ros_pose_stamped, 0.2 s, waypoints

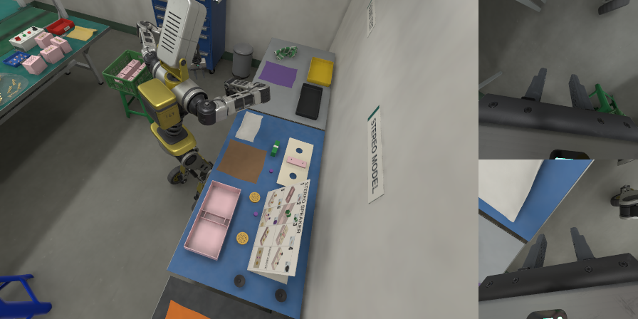R 396 -25 851, 12 -2 -99, -98 13 -12, 43. L 366 285 924, 10 -6 -99, -85 52 -11, 40. Base. Camera -367 -807 1932, 41 35 -84, 74 -67 8
right_pose: {position: {x: 0.3960, y: -0.0246, z: 0.8507}, orientation: {x: -0.656, y: 0.752, z: -0.047, w: 0.039}}
right_gripper: {position: 0.0427}
left_pose: {position: {x: 0.3658, y: 0.2850, z: 0.9235}, orientation: {x: -0.488, y: 0.871, z: -0.050, w: 0.029}}
left_gripper: {position: 0.0401}
base: {forward: 0.0000, left: 0.0000, turn_left: 0.000}

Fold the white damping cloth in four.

right_pose: {position: {x: 0.4245, y: -0.0467, z: 0.8509}, orientation: {x: -0.711, y: 0.702, z: -0.029, w: 0.030}}
right_gripper: {position: 0.0442}
left_pose: {position: {x: 0.3468, y: 0.3258, z: 0.9387}, orientation: {x: -0.489, y: 0.872, z: -0.023, w: 0.013}}
base: {forward: -0.0001, left: 0.0000, turn_left: 0.000}
